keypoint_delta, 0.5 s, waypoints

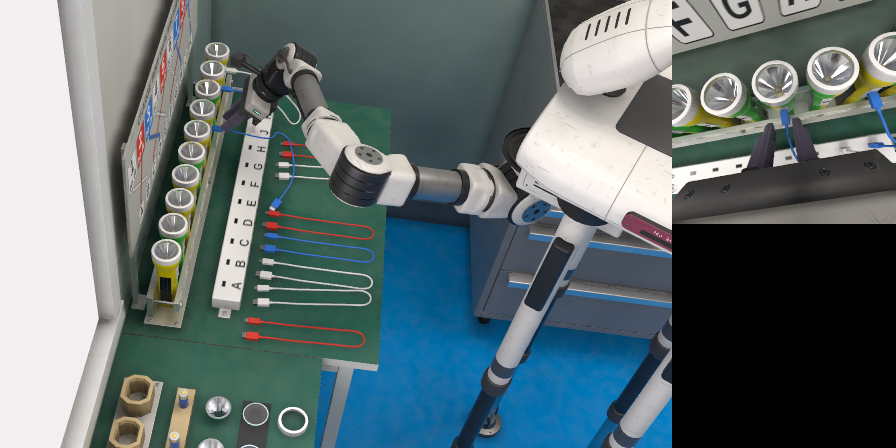R -71 1361 1462, -59 81 3, 5 0 100, 24. Base. Camera 2285, 9 75 66, 99 -12 0

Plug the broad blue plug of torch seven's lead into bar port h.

R573514496562504415501507410 B500500500
